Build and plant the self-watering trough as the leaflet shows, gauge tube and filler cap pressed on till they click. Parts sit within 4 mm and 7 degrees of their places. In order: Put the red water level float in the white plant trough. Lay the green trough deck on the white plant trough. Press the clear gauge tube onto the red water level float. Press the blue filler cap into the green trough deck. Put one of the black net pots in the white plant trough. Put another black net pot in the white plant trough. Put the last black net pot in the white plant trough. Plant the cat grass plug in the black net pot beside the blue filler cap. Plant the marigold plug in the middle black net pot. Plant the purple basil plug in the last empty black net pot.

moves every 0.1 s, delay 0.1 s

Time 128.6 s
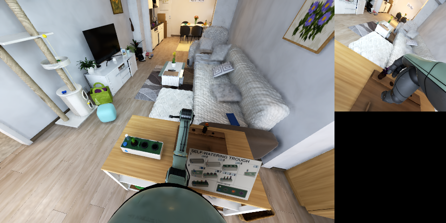C544 R536677397499600499529502596058t519517649i531595650m508595650r487548580e514655288

R552505511501506499500
R552506511501506499500
R551507511501505499500
R550508512501505499500
R550508511501505499500
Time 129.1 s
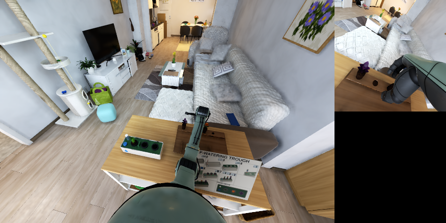C544 R565680405499600499538501592058t519517649i531595650m508595650r487548580e526647296

R547509510501505499500
R541510509501505499500
R528509506
R515507502502502499500
R504504499
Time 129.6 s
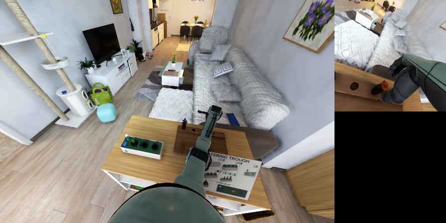C544 R589685411499600499546501589058t519517649i531595650m508595650r487548580e538635303

R500501498
hold
hold
R499505498
R498510498
